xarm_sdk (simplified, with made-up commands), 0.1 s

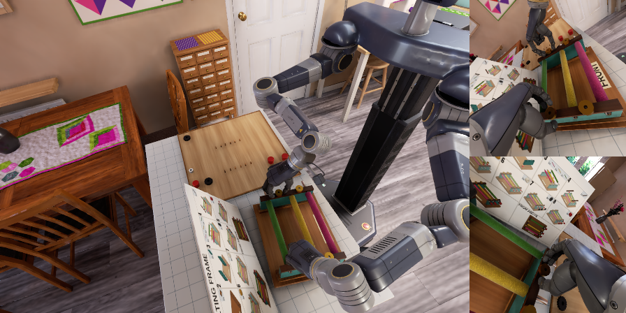R 515 32 980, -1 0 -100, 95 -32 -1, 32, tips 14 23 124, 23 70 125, 6 70 125, -10 40 66, -21 39 59. L 595 264 980, 0 1 -100, -2 100 1, 31, tips 15 -24 124, 24 -70 125, 6 -70 125, -10 -40 65, -21 -40 58. Base. Camera 805 379 1715, -25 -60 -76, -87 49 -10
right.set_servo_cartesian([514.7, 32.5, 980.3, -179.7, 0.0, 71.1])
right.set_gripper_position(283)
right.move_thumb(14.4, 23.2, 124.2)
right.move_index(23.5, 70.2, 125.2)
right.move_middle(6.0, 70.1, 125.3)
right.move_ring(-9.7, 40.3, 65.9)
right.move_little(-20.9, 39.0, 59.1)
left.set_servo_cartesian([594.6, 264.1, 979.9, 179.7, -0.1, -178.8])
left.set_gripper_position(278)
left.move_thumb(15.1, -23.5, 124.4)
left.move_index(23.8, -69.6, 124.8)
left.move_middle(6.2, -70.3, 125.2)
left.move_ring(-10.0, -39.7, 65.1)
left.move_little(-21.2, -39.6, 58.5)
base.move(0.0, 0.0, 0.0)

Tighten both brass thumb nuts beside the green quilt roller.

right.set_servo_cartesian([515.0, 32.3, 981.0, -179.7, 0.1, 94.5])
right.set_gripper_position(284)
right.move_thumb(14.6, 22.8, 124.2)
right.move_index(23.4, 70.2, 125.2)
right.move_middle(6.0, 70.0, 125.3)
right.move_ring(-9.8, 39.7, 65.0)
right.move_little(-20.7, 39.0, 59.3)
left.set_servo_cartesian([593.4, 263.9, 980.2, 179.8, 0.0, -155.4])
left.set_gripper_position(275)
left.move_thumb(15.0, -23.7, 124.4)
left.move_index(23.7, -69.2, 124.8)
left.move_middle(6.2, -69.6, 125.1)
left.move_ring(-10.1, -39.8, 65.6)
left.move_little(-20.9, -39.7, 59.1)
base.move(-0.1, -0.1, 0.0)
